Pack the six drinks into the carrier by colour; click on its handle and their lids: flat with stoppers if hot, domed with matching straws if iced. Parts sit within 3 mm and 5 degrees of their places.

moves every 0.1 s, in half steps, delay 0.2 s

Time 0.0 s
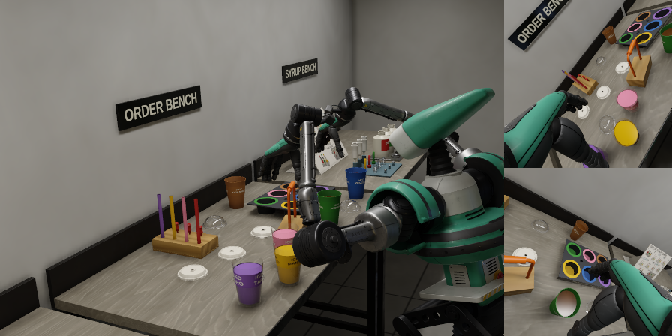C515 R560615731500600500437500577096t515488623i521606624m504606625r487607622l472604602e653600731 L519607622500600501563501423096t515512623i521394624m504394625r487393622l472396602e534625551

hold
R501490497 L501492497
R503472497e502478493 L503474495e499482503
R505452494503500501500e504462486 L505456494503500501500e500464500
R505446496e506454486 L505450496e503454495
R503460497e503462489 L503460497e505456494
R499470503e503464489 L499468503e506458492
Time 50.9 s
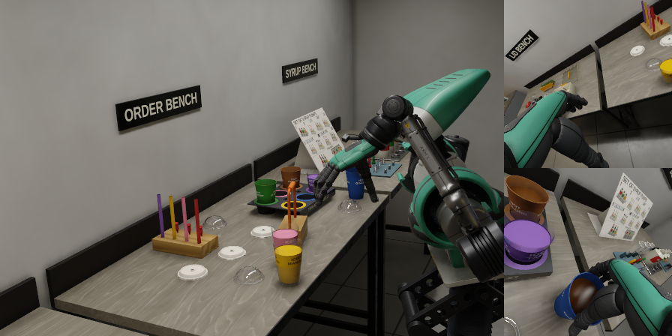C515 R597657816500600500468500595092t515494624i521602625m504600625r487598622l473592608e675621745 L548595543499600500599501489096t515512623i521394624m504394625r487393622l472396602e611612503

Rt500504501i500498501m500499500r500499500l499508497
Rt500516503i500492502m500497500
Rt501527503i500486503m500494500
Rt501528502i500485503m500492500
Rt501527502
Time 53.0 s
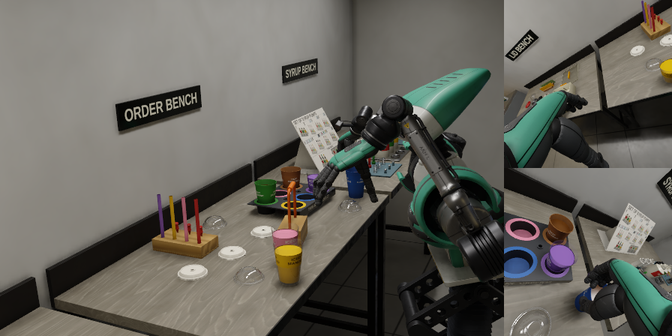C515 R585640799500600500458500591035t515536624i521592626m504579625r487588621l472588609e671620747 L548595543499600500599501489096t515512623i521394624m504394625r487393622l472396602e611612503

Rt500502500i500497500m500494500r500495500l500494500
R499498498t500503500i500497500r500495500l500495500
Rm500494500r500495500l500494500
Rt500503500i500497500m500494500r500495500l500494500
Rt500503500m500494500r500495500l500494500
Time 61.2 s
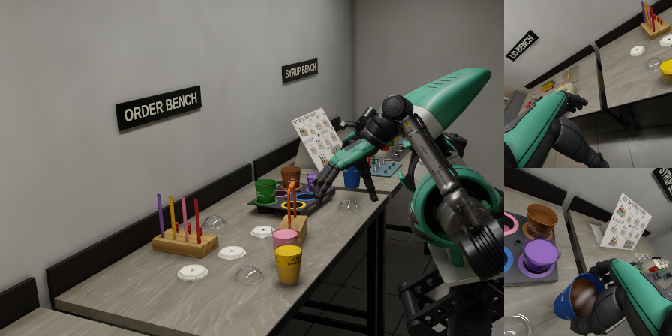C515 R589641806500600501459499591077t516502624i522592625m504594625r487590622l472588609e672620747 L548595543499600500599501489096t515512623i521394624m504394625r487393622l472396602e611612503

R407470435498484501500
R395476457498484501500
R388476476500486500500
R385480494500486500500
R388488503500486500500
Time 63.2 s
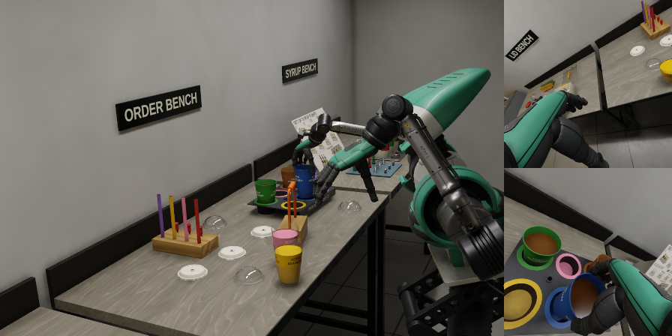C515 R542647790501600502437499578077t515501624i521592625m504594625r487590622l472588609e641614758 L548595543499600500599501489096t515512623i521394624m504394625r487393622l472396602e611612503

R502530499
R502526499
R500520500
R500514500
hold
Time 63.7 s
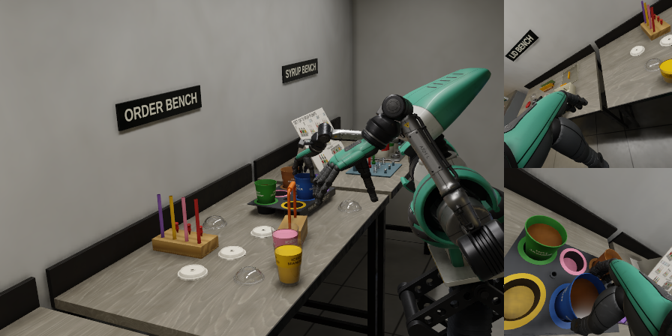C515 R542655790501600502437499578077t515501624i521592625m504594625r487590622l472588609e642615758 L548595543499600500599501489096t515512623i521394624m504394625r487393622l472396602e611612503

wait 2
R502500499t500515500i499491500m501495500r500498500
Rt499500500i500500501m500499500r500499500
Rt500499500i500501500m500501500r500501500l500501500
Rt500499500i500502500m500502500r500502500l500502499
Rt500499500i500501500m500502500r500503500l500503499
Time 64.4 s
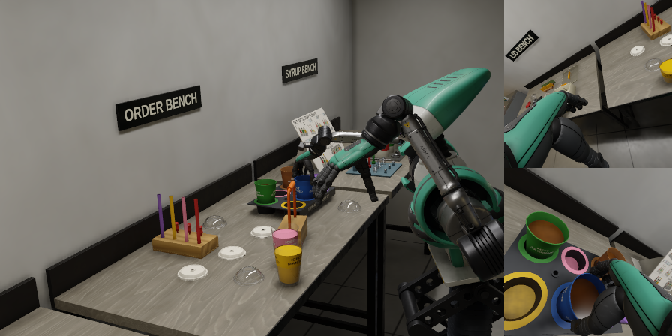C515 R542657790500600502437499578078t515500624i521593625m504594625r487590622l472588609e642615758 L548595543499600500599501489096t515512623i521394624m504394625r487393622l472396602e611612503

Rt500499500i500502500m500503500r500503500l500503499
R500500500t500492500i500508500m500508500r500510500l500508497
Rt500489499i500512498m500510500r500514500l500511495
Ri500509499
Rt500497499i500503499l500508496
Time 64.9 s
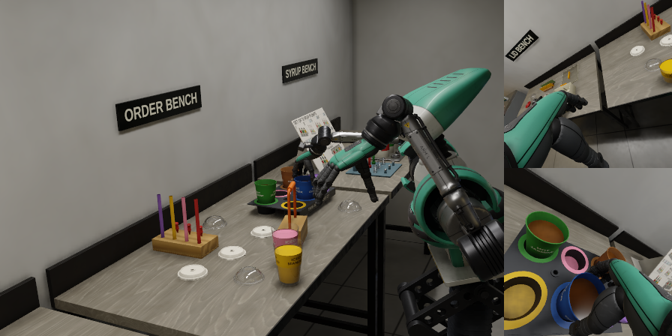C515 R542657790501600502437499578096t515491624i521603625m504603625r487601622l472596607e642615758 L548595543499600500599501489096t515512623i521394624m504394625r487393622l472396602e611612503

Rl499506497
Rl499505497
hold
hold
hold
hold
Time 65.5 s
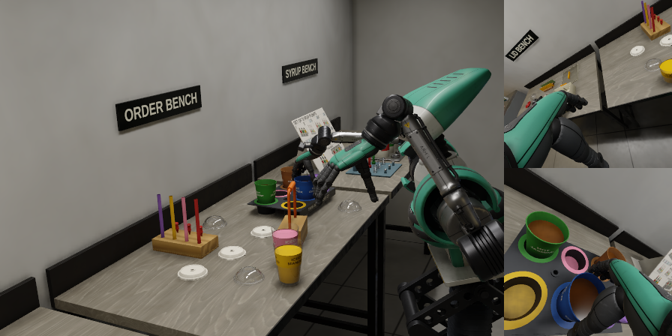C515 R542657790501600502437499578096t515488623i521606624m504606625r487607622l472602604e642615758 L548595543499600500599501489096t515512623i521394624m504394625r487393622l472396602e611612503

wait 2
R500488500
R500466500
R498448486500498500500
R494442462500492500500
R487448431500486500500
R482458407500480500500
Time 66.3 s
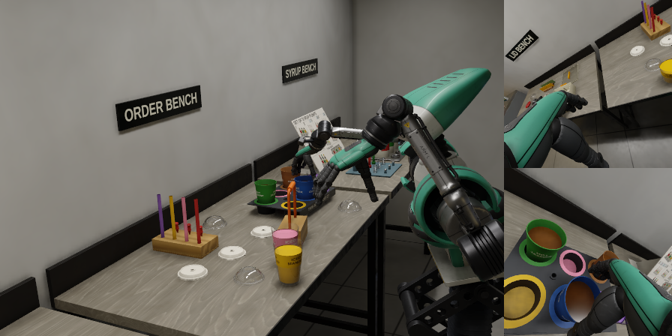C515 R541649787500600502436499577096t515488623i521606624m504607625r487607622l472601604e641614758 L548595543499600500599501489096t515512623i521394624m504394625r487393622l472396602e611612503

R477472392500478500500
R478480388498478501500
R477484386497478499500
R477486386497478499500
R477490384500478500500
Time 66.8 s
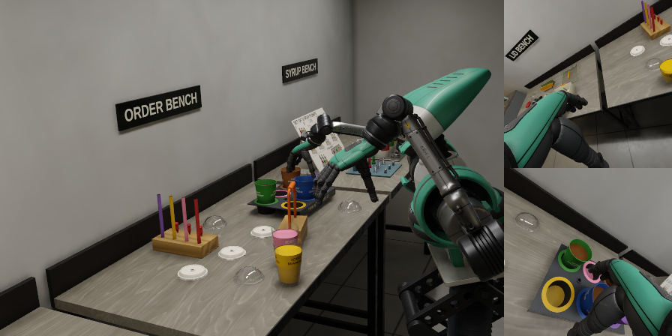C515 R536641761500600502423499564096t515488623i521606624m504607625r487607622l472602604e638614759 L548595543499600500599501489096t515512623i521394624m504394625r487393622l472396602e611612503

R479492385500478500500
R479492385498478501500e449496499
R477492386497478499500e444490496 Le502498499
R477494386498478501500e440484496
R477496386500478500500e434488491
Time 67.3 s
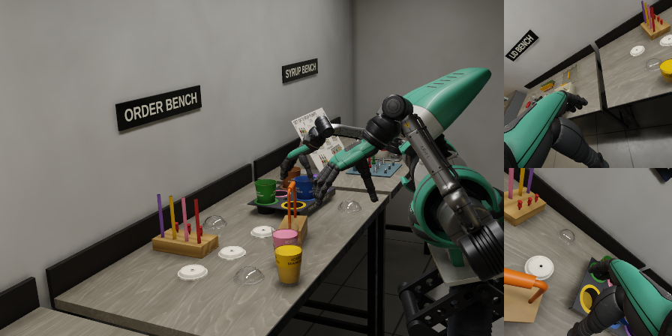C515 R531639735500600501413499550096t515488623i521606624m504607625r487607622l472602604e629614759 L548595543499600500599501489096t515512623i521394624m504394625r487393622l472396602e611612503

R477498386498478501500
R477498384497478499500
R477498384498478501500
R479498385500478500500
R479502385500480500500
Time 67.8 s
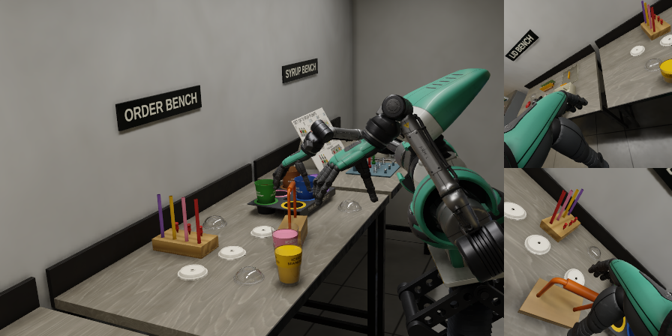C515 R526638706500600501405500532096t515488623i521606624m504607625r487607622l472602604e612611756 L548595543499600500599501490096t515512623i521394624m504394625r487393622l472396602e611612503

R477504386498480501500
R477508386498478501500
R477510386498478501500
R479518391498480501500
R481524403498480501500e445498450
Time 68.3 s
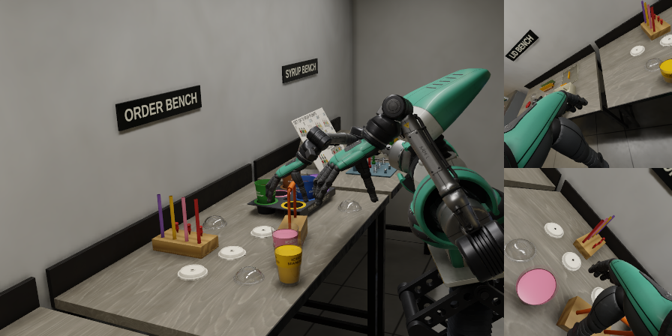C515 R521640677500600501401500514096t515488623i521606624m504607625r487607622l472602603e592609746 L548595543499600500599501489096t515512623i521394624m504394625r487393622l472396602e611612503

R486534429500484500500
R493540458
R498542482
hold
hold
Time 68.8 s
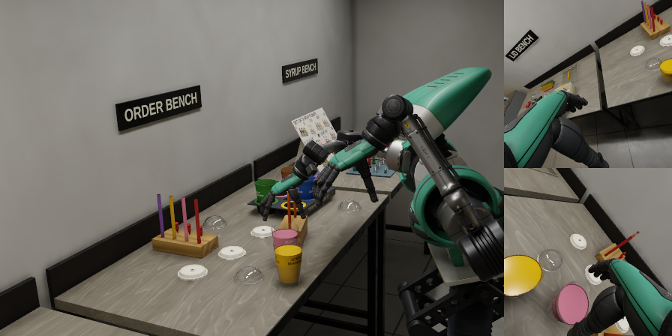C515 R517647658500600501400500502096t515488623i521606624m504607625r487607622l472602603e579610735 L548595543499600500599501489096t515512623i521394624m504394625r487393622l472396602e611612503

hold
hold
hold
R500500500
hold
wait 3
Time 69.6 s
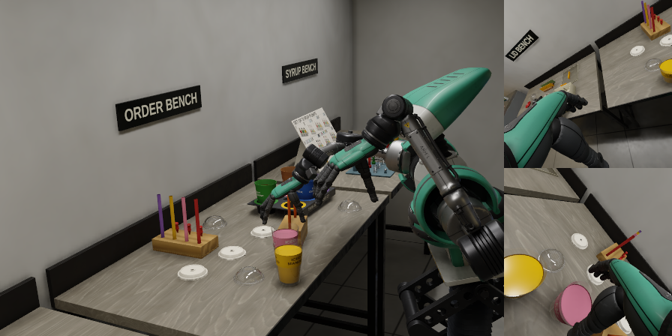C515 R517649658500600500400500502096t515488623i521606624m504607625r487607622l472603603e578611735 L548595543499600500599501489096t515512623i521394624m504394625r487393622l472396602e611612503

hold
R505512503
R509522503
R509530501
R504528501
R500526500
R500522500
R500512500
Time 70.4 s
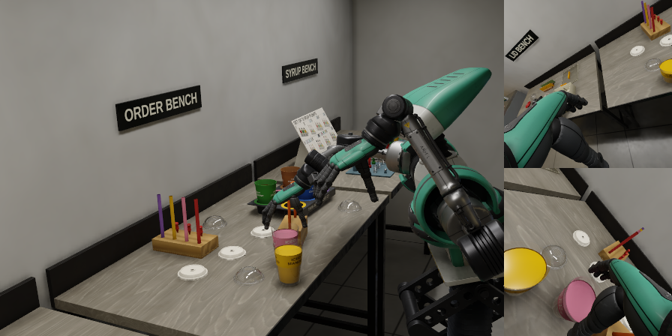C515 R518654658500600500400500502096t515488623i521606624m504607625r487607622l472603603e579613736 L548595543499600500599501489096t515512623i521394624m504394625r487393622l472396602e611612503

hold
hold
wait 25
Rt500510502i500489502m500494501r500495500l500496502
hold
Rt500509501m500495500l500496502
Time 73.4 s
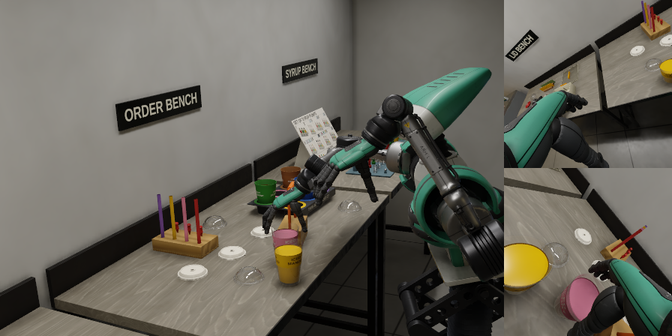C515 R518657658500600500400500502096t515489623i521604624m504606625r487606622l472602603e579614736 L548595543499600500599501489096t515512623i521394624m504394625r487393622l472396602e611612503

Rt500505500i500499500m500496500r500496500l500495502
Rt500503500m500496500r500495500l500495502
Rt500498500m500495500l500495502
Rm500496500r500495500l499494501
Rm500496500r500495500l499496500
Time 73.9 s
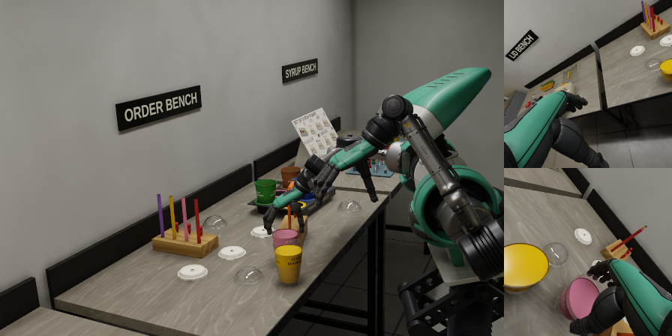C515 R518657658500600500400500502084t515498624i521598625m504598626r487598622l473590609e579614736 L548595543499600500599501489096t515512623i521394624m504394625r487393622l472396602e611612503

Rt500510501i499494501m500499500r500495500l499505498
Rt501523501i499488502m500496500
Rt501533499i499483501m500493500
Rt501529499m500491500r501496500
Rt500528499i499482501m500490500r501495500l500503499
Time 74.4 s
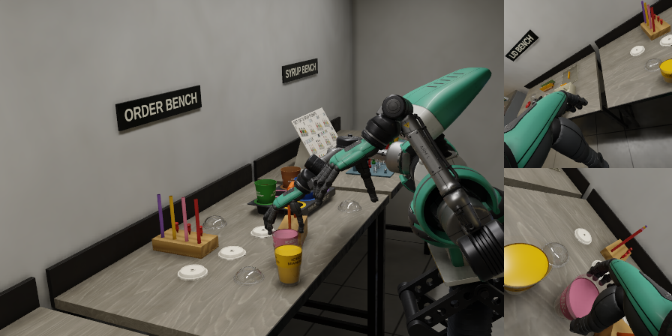C515 R518657658500600500400500502080t515502625i521596626m504596625r487593622l473589609e579614736 L548595543499600500599501489096t515512623i521394624m504394625r487393622l472396602e611612503

hold
Ri499483501r500495500
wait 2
R501480502
R501458502
R499432503500504500500
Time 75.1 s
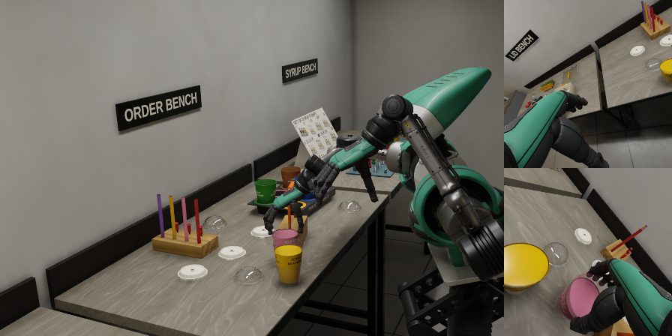C515 R518657658500600500400500502078t516502625i521595625m503596626r487592621l473591608e579614736 L548595543499600500599501489096t515512623i521394624m504394625r487393622l472396602e611612503

R499416503500508500500
R498398507500512500500
R496390514500514500500t499528498r501495500
R495386525500514500500
R492388536500514500500
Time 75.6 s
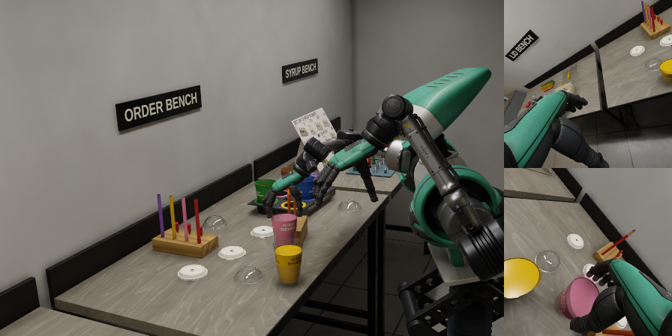C515 R518641659500600500400500507078t516502625i521595625m503596626r487592621l473591608e579608734 L548595543499600500599501489096t515512623i521394624m504394625r487393622l472396602e611612503

R488392550500514500500
R483400562500514500500
R479416575501514502500
R477430589501514502500
R474450600500514500500t498528499m502491500
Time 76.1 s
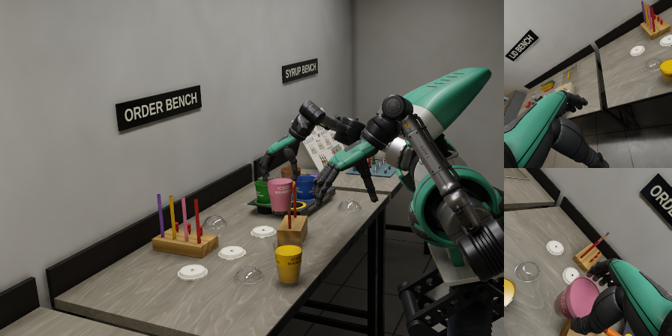C515 R514612671500600499402500520078t515502625i521595625m503596626r487592621l473591608e581596734 L548595543499600500599501489096t515512623i521394624m504394625r487393622l472396602e611612503

R472464607500514500500
R472482611502514499500
R472490613503514501500
R474496613503514501500
R479498613501516502500
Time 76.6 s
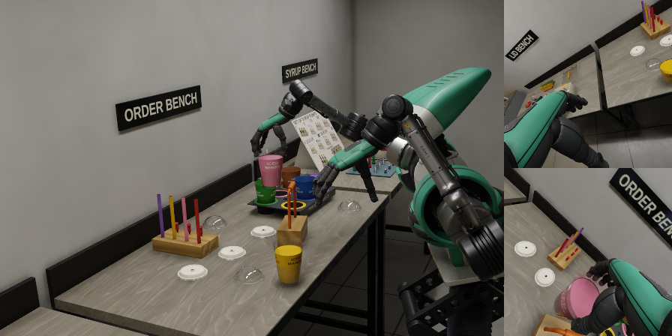C515 R508603694500600499405500531078t514502625i522594625m504596626r487592621l473591608e586596739 L548595543499600500599501489096t515512623i521394624m504394625r487393622l472396602e611612503

R485498614500516500500
R490498616500514500500
R494496615500514500500t501528499i499485501m500491500r501495500
R498496616501514502500
R504496616503514501500
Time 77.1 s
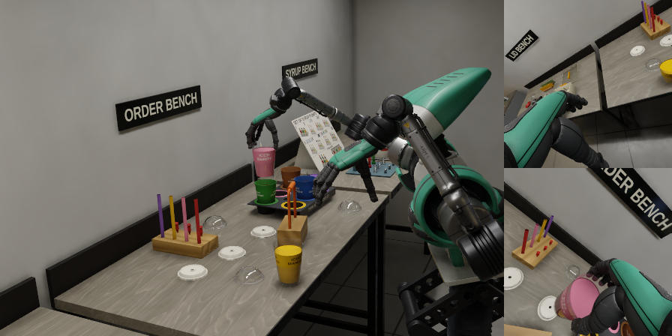C515 R503603726500600499410501544078t514501625i522594625m505596626r487592621l473591608e593599745 L548595543499600500599501489096t515512623i521394624m504394625r487393622l472396602e611612503

R510496614503514501500
R515496615500516500500
R518496614500514500500
R523498614500514500500
R526500611503514501500
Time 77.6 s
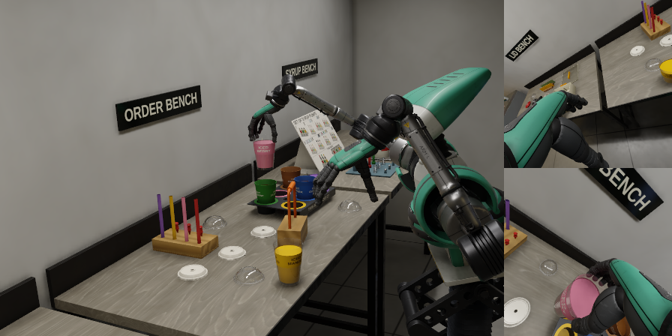C515 R504603752500600499416500554078t514502625i522594625m504595626r487592621l473591608e596599747 L548595543499600500599501489096t515512623i521394624m504394625r487393622l472396602e611612503

R530506610503516501500t502528499i498485501
R530512610503514501500
R529526606500514500500
R527540601500514500500
R526560590502516499500
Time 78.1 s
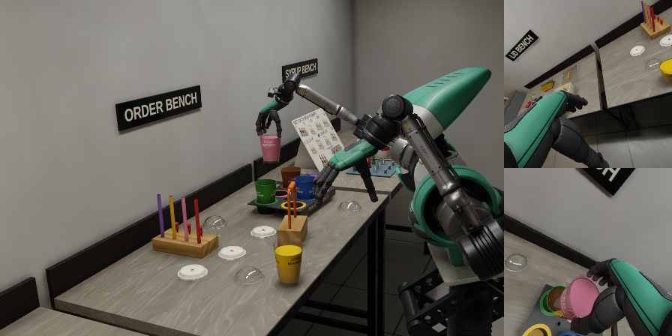C515 R510605781500600500423500564078t515501625i521594625m504595626r487592621l473591608e600600749 L548595543499600500599501489096t515512623i521394624m504394625r487393622l472396602e611612503

R522576579502516499500
R518590559502514499500
R513596542501514502500
R508594525501512502500
R504582513500510500500e524524509
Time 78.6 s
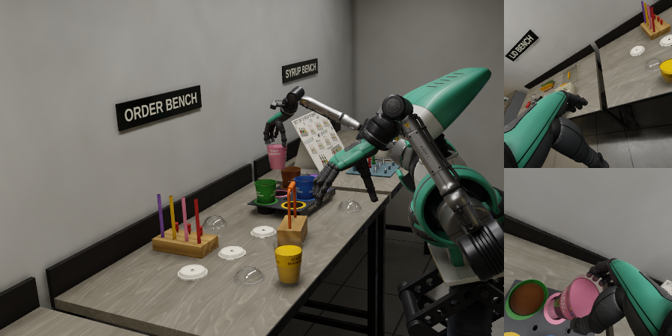C515 R516624803500600500432501574078t516501625i521594625m504595626r487592621l473591608e605607753 L548595544499600500599501489096t515512623i521394624m504394625r487393622l472396602e611612503

R501566504500506500500e517514507
R503548501t499529499r501495500
R502526499
hold
hold
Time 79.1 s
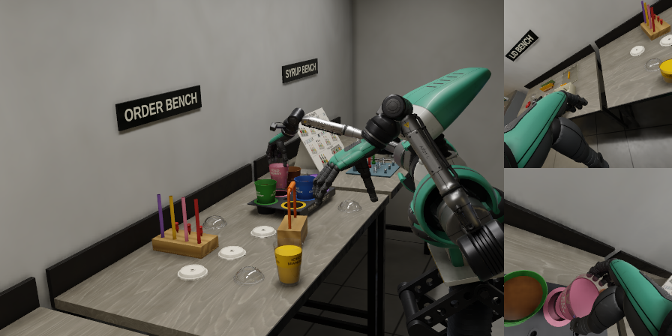C515 R516642806500600499437500578078t516501625i521594625m504595626r487592621l473591608e609611755 L548595543499600500599501489096t515512623i521394624m504394625r487393622l472396602e611612503

hold
hold
hold
R501494497
hold
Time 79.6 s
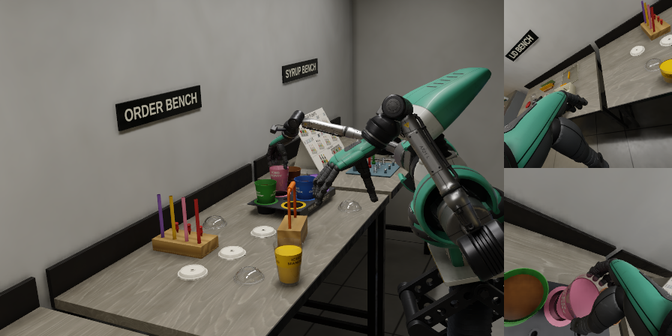C515 R516643806500600499437500578078t515502625i521594625m504595626r487592621l473591608e609612755 L548595543499600500599501489096t515512623i521394624m504394625r487393622l472396602e611612503

hold
hold
R497504499502500499500
R494514500503500497500
R493526498
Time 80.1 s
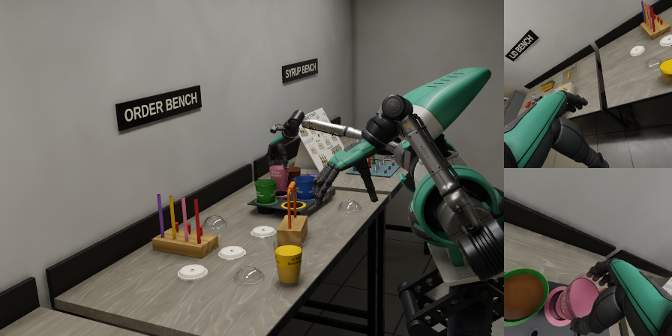C515 R516643806500600499437500578078t515502625i521594625m504595626r487592621l473591608e609612755 L548595543499600500599501489096t515512623i521394624m504394625r487393622l472396602e611612503

R497532499
R502534499
R503532501
R502528499
R502524499
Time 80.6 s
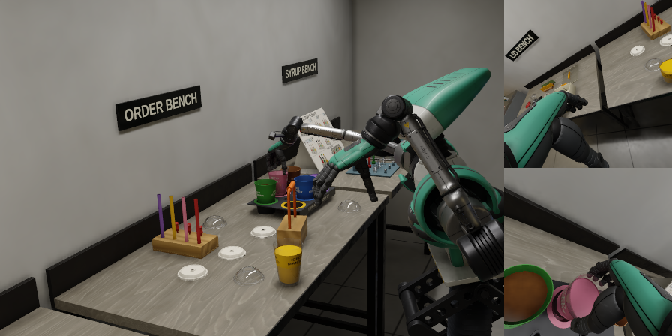C515 R515650806501600501437500578078t515502625i521594625m504595626r487592621l473591608e609613755 L548595543500600500599500489096t515512623i521394624m504394625r487393622l472396602e611612503

R502518499
R502514499
hold
Rt498528498
hold
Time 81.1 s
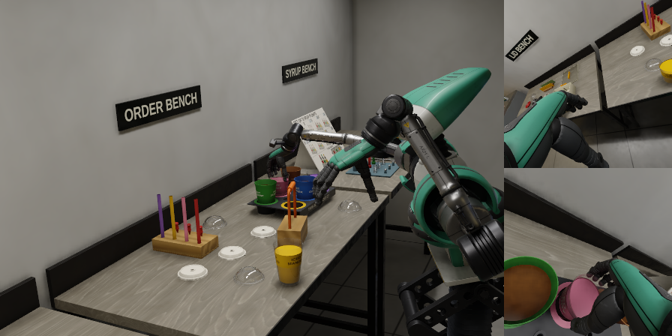C515 R515656806501600501437500578078t515502625i521594625m504595626r487592621l473591608e610615755 L548595543499600500599501489096t515512623i521394624m504394625r487393622l472396602e611612503

hold
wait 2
R500500500
hold
Rt500528499r501494501
hold
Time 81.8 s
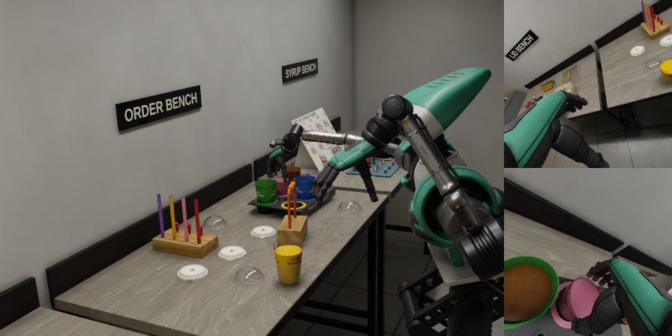C515 R515657806501600501437500578078t514502624i521594625m504595626r487592621l473591608e610615755 L548595543499600500599501489096t515512623i521394624m504394625r487393622l472396602e611612503

hold
R500502500t500514501i499492501m501496500r501497500
Rt500501500i500500501m500500501r500500499l500501500
Rt500499500i500501500m500501500r500501499
Ri500502500m500502500r500502500l500502499
Rt500499500i500502500m500503500r500503500l500502499
R501500502t500499500i500503500m500503500r500504500l500503499
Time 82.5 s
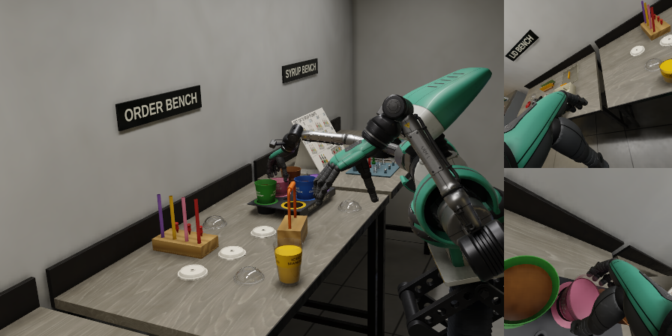C515 R515657806501600501437500578082t514499624i521596626m504596626r487592621l473592608e610615755 L548595543499600500599501489096t515512623i521394624m504394625r487393622l472396602e611612503

Rt500491500i500506500m500508500r500509500l500509496
Rt501487498i500507499m500508500r500512500l499511495
Rt501490498i500506499
Rt501497499m500502499
Rt500501500
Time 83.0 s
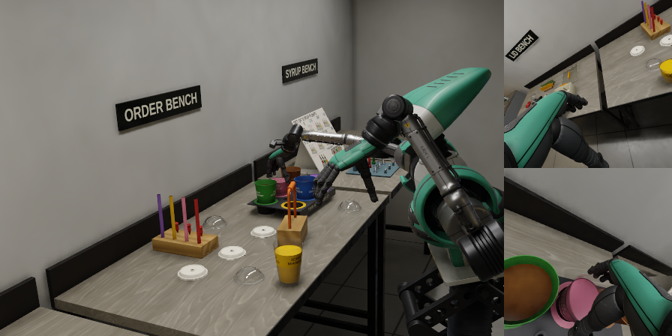C515 R515657806501600501437500578096t514488623i521604625m504605626r487604622l472602604e610615755 L548595543499600500599501489096t515512623i521394624m504394625r487393622l472396602e611612503

hold
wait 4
R502488499
R502466499
R500442494500498500500
R499424484500494500500
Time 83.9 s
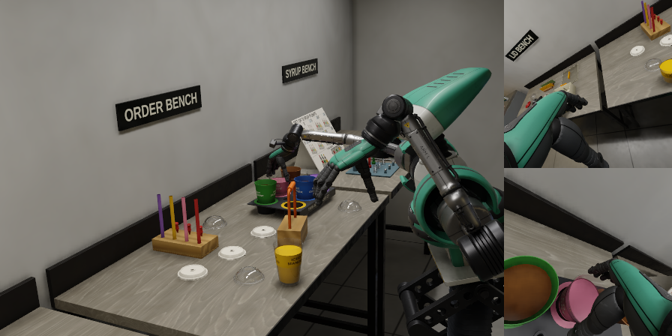C515 R515654806501600501437500578096t515488623i521604625m504606625r487607621l472603603e610615755 L548595543499600500599501489096t515512623i521394624m504394625r487393622l472396602e611612503

R501418462500490500500
R501420435500488500500
R502432413500486500500
R500444399500484500500
R500458391498484501500
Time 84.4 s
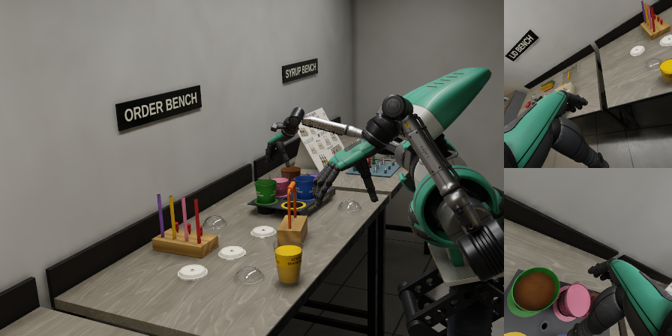C515 R516636794500600501431499572096t515488623i521604625m504606625r487607621l472603603e612611756 L548595543499600500599501489096t515512623i521394624m504394625r487393622l472396602e611612503

R500468385497484499500
R501476382497486499500
R501482382499486498500
R501488382498484501500e498490501
R499490381498484501500
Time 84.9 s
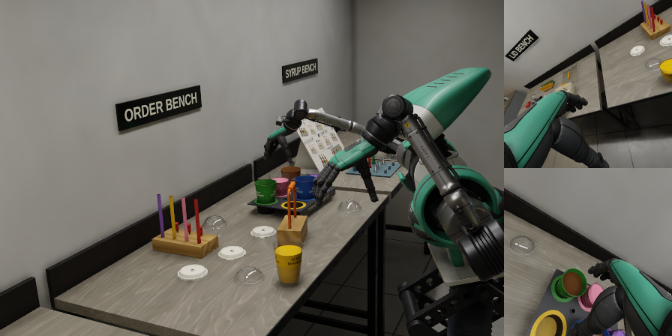C515 R516628769500600501423499564096t515488623i521604625m504606625r487607621l472603603e615610756 L548595543499600500599501489096t515512623i521394624m504394625r487393622l472396602e611612503

R501492380497484499500
R500496379497484499500
R501498380497484499500
R499498383500484500500
R499498383500484500500
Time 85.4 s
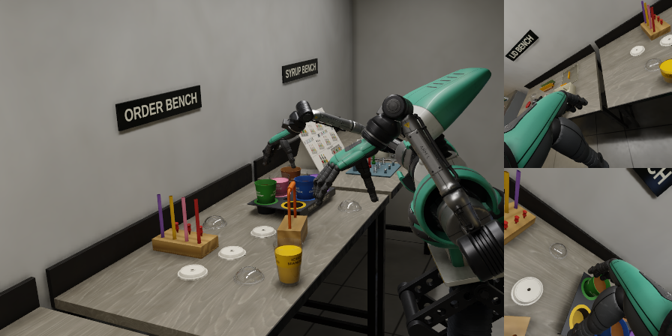C515 R516626737500600501414500552096t515488623i521604625m504606625r487607621l472603603e611609755 L548595543499600500599501489096t515512623i521394624m504394625r487393622l472396602e611612503

R501500382499486498500
R501500382497486499500e454484479
R501500382498484501500e452480475
R501500382498484501500
R501500382500484500500
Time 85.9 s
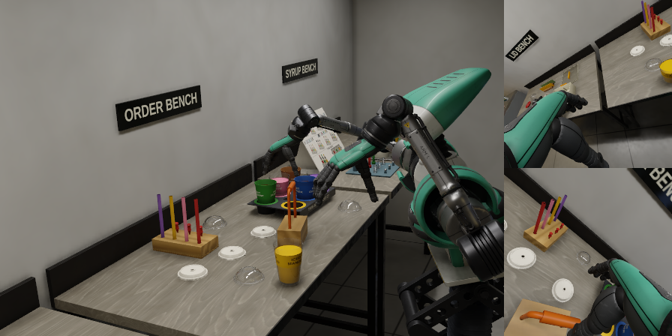C515 R517626710500600501409500542096t515488623i521604625m504606625r487607621l472603603e603607752 L548595543499600500599501489096t515512623i521394624m504394625r487393622l472396602e611612503

R501502382500484500500
R501504382500486500500
R501506382497486499500
R499506383497484499500
R500508385498484501500
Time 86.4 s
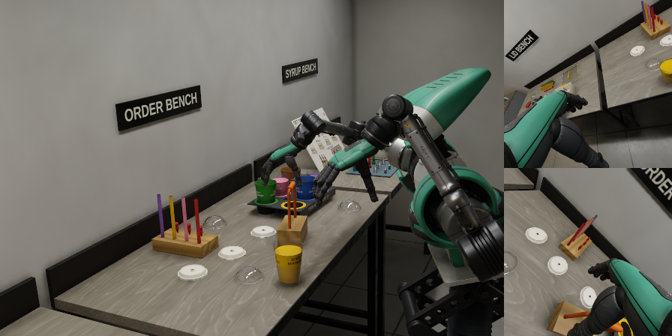C515 R517626680500600501404499529096t515488623i521604625m504606625r487607621l472603603e588603743 L548595543499600500599501489096t515512623i521394624m504394625r487393622l472396602e611612503

R500512385500486500500
R502518384500486500500
R502522384500484500500
R501530389498484501500
R500540393498484501500
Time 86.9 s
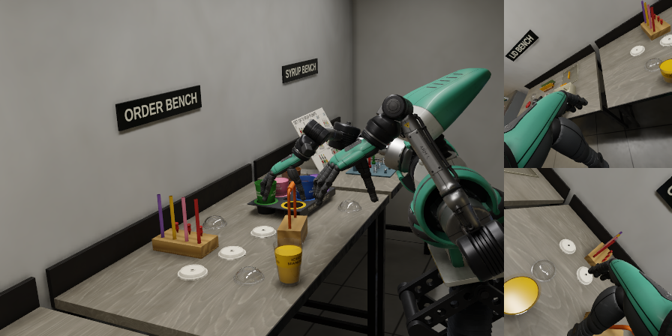C515 R517630651501600501401500516096t515488623i521604625m504606625r487607621l472603603e574601727 L548595543499600500599501489096t515512623i521394624m504394625r487393622l472396602e611612503

R502552405498486501500
R502562424499488503500
R502566451499490503500
R501562475
R501544491500498500500
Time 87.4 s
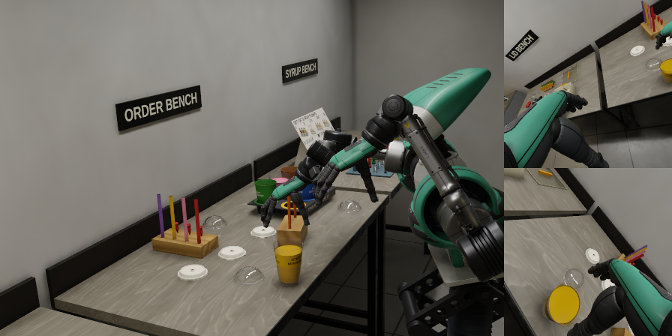C515 R518644627500600500400500503096t515488623i521604625m504606625r487607621l472603603e564605709 L548595543499600500599501489096t515512623i521394624m504394625r487393622l472396602e611612503

R501522497
hold
hold
hold
hold
hold
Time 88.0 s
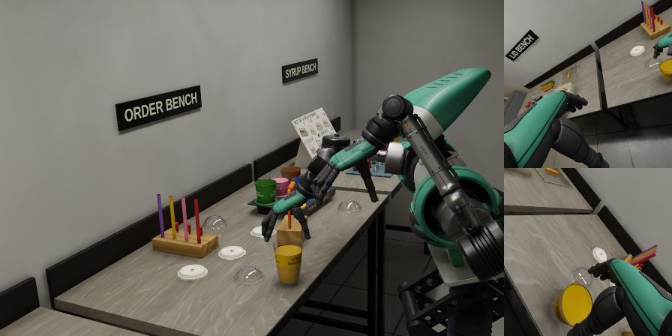C515 R518650625500600500400500502096t515488623i521604625m504606625r487607621l472603603e563608708 L548595543499600500599501489096t515512623i521394624m504394625r487393622l472396602e611612503

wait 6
R501510504
R504522507
R504530505
R503528501
R502524499
R500518500
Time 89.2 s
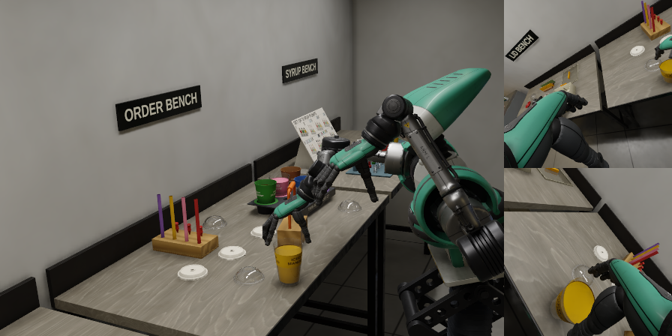C515 R518655626500600500400500502096t515488623i521604625m504606625r487607621l472603603e563610709 L548595543499600500599501489096t515512623i521394624m504394625r487393622l472396602e611612503

R501510502
R501504502
hold
hold
hold
hold
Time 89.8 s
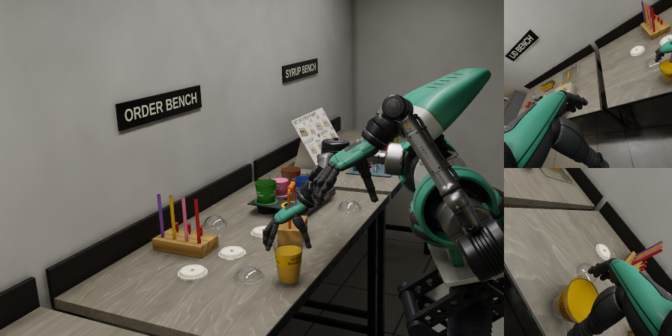C515 R518657626500600500400500502096t515488623i521604625m504606625r487607621l472603603e563611710 L548595543499600500599501489096t515512623i521394624m504394625r487393622l472396602e611612503

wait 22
Rt500511502i500495501m500495500r500494500l500496502
Ri500495501
Rt500510501i500496500m500494500l500496502
Rt500501500i500505498m500494500r500494500l500495502
Rm500494500r500494500l500495502
Rm500494500r500494500l500495502
Rm500495500r500494500l499494501
